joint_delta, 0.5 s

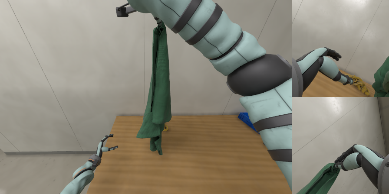R joints 115 31 -47 79 64 -130 104, 521 -48 858, 76 -25 -59, 57 -18 80, 0, tips 11 34 105, 18 42 105, 2 41 103. L joints -1 27 -16 98 21 3 76, 490 202 253, 58 -80 -15, -80 -54 -26, 70, tips 13 2 105, 18 -80 105, 4 -81 105. Torso joints 423. Base. Head 0 28. Camera 86 2 784, 88 0 -47, 0 -100 0

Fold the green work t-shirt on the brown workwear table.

R511467480465476454536500t505531483i497480489m502493496 L473395480403469720462499t500500500i500500500m500500500 B500500500
